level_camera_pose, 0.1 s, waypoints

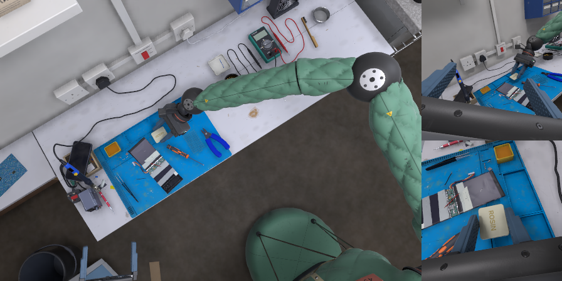R -193 1011 180, -65 64 -41, -53 0 85, 43. L -271 771 -172, -4 7 100, 90 43 0, 110. Camera 1804, -1 99 15, 100 1 0
R452753295435564459447500585043 L432693207496507600590543500110

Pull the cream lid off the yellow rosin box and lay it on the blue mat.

R457758296435564459447500584042 L432693207496507600590543501110
